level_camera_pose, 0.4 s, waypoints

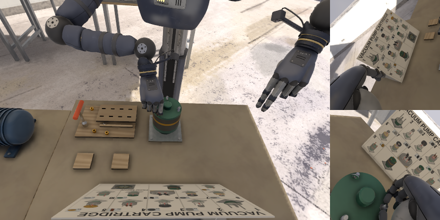R -3 511 446, 0 100 0, 28 0 -96, 7, tips 18 30 107, 19 60 108, 6 44 64, -10 42 58, -22 41 52. L 322 341 377, 0 100 0, 62 0 78, 96, tips 15 12 123, 23 -105 125, 7 -106 126, -10 -40 66, -21 -39 60. Base. Camera 1490, 5 75 66, 100 -6 0
R499628362500600500528500404007t500500500i500500500m500500500r500500500l500500500 L581585344500600500562500578096t500500500i500500500m500500500r500500500l500500500 B500500500

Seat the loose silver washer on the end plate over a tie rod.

R499628362500600500528500404015t499496499i499508500m500499508r500499504l500499503 Li500499500l500500499
